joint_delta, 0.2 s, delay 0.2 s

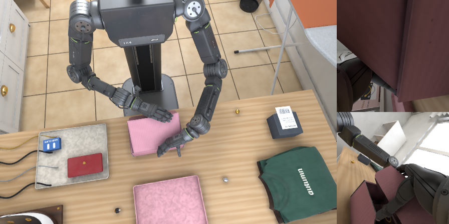R joints 5 25 -38 122 43 -31 -16, 413 42 128, 34 57 -75, 43 61 66, 81, tips 14 -23 97, 18 101 97, 3 101 99, -11 101 95, -23 97 79. L joints 30 26 -38 84 82 -45 -102, 578 50 63, 65 -29 -70, 23 95 -19, 81, tips 13 9 103, 17 -86 105, 3 -90 105, -10 -90 102, -24 -88 86. Torso joints 730. Base. Camera 745 -7 1035, -36 8 -93, 16 99 2

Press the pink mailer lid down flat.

R535435493499343329539500t496501500i500499500m500500500r500500500l500501499 L497500501500502502494499t500500501i501498499m500501500r500500500l500501500 B500500500
